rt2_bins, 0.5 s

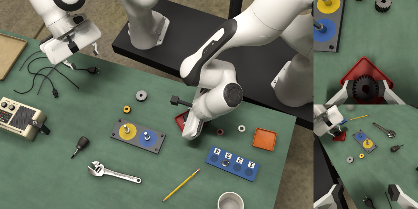R 442 -338 234, 27 59 -77, 84 -53 -11, 80. L 413 50 50, 8 -50 -86, -99 -16 0, 39. Camera 856 296 1158, -35 -30 -89, -47 88 -11

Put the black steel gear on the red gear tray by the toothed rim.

0 128 128 128 128 128 128 0 126 130 120 128 128 128 164
